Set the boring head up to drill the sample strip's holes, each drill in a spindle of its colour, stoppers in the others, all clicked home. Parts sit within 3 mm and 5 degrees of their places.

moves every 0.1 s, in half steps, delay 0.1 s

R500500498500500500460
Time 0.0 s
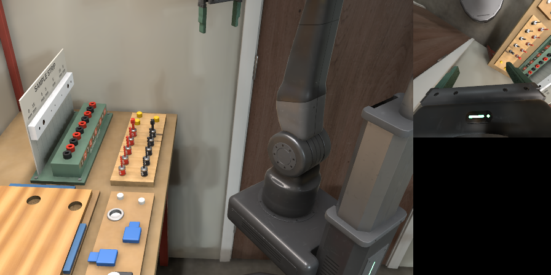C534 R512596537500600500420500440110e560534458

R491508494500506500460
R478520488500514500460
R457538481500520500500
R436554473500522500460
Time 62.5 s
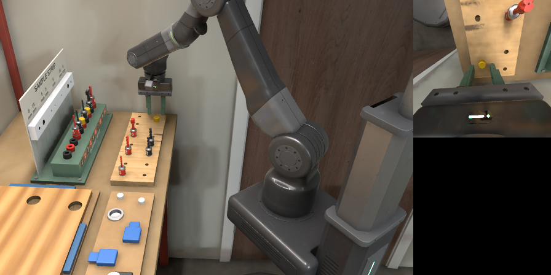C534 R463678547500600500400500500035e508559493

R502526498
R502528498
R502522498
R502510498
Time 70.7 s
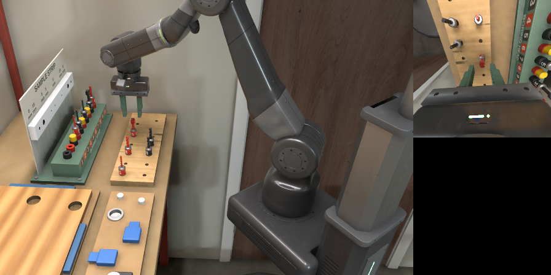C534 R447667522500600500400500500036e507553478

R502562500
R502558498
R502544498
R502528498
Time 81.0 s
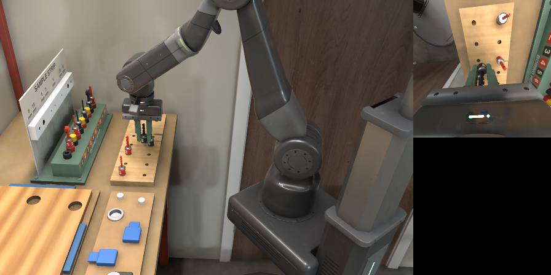C534 R458669495500600500400500500018e516546465

R414474459
R410486457
R410492457
R412492457
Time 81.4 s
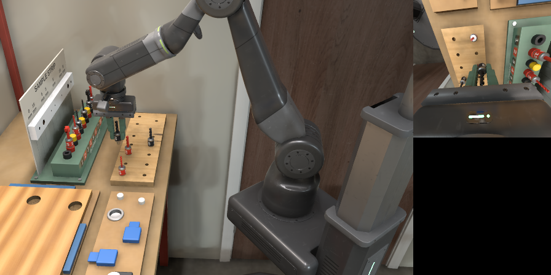C534 R439664486501600500400501500018e510549461

R412492459
R411494463
R411494473
R418496482
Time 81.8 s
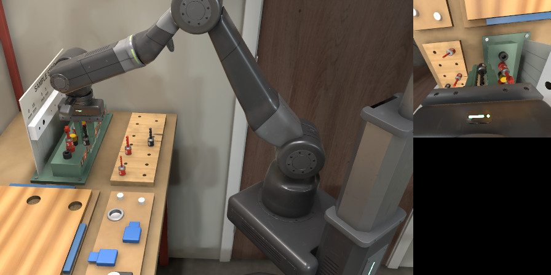C534 R419663478501600500400501500018e498556457

R439496492
R462498498
R484496499
hold
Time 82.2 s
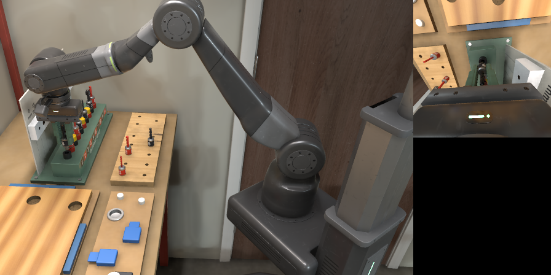C534 R407663476500600500400500500018e489564456

R504498501
hold
hold
hold
hold
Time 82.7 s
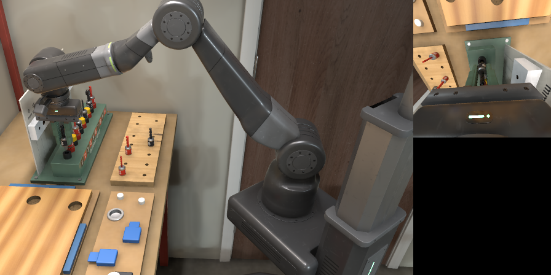C534 R407663476500600500400500500018e489564456

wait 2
R504506499
R504514499
R502518498
R502518498
R502520498
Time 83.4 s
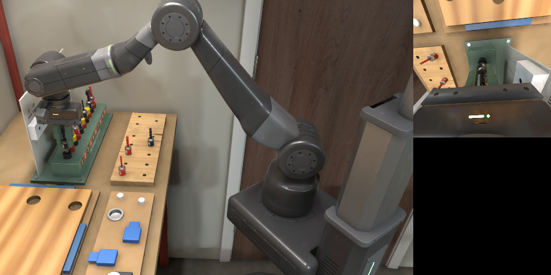C534 R407665476500600500400500500018e488565456

R502522500
R504524501
R504526501
R504528501
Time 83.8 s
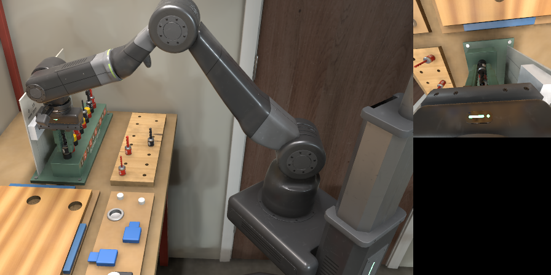C534 R407669476500600500400500500018e486567456

R504526499
R504514499
R504504499
R504498501
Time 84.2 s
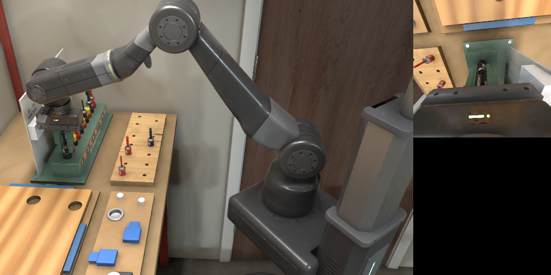C534 R407669476500600500400500500019e486567456

R504492501
R504490501
hold
hold
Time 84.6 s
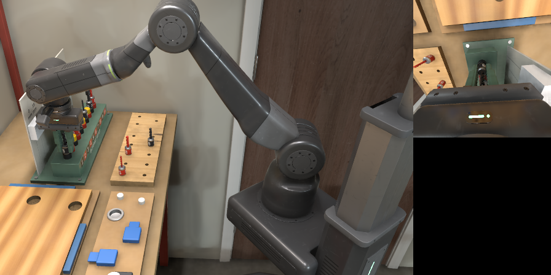C534 R407669476500600500400500500018e487567456

R504492499500500500517
hold
hold
hold
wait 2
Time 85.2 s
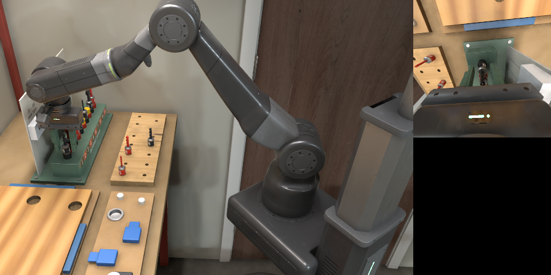C534 R407668476500600500400500500035e487566456

R502490500
R502470500
R506440501
R510414500
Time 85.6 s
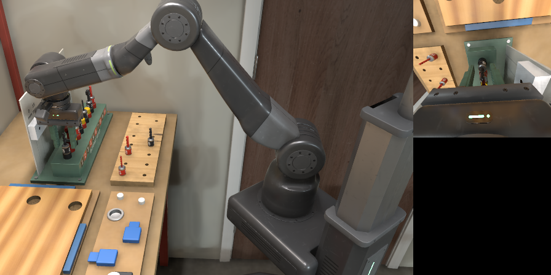C534 R407664476500600500400500500035e488565456

R534416506
R569440512
R596464518
R606476520
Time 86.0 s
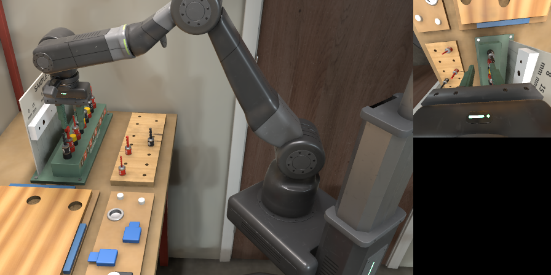C534 R417649478500600500400500500035e498556456

R604482519
R599484516
R583488514
R561490512
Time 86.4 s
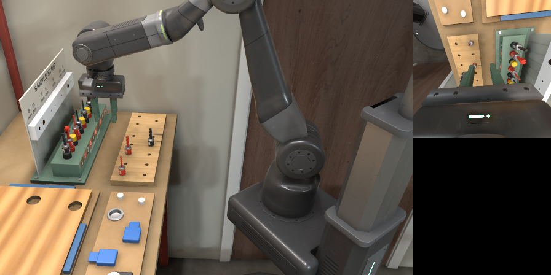C534 R439645482499600500400499500035e516545457

R536494506
hold
hold
hold
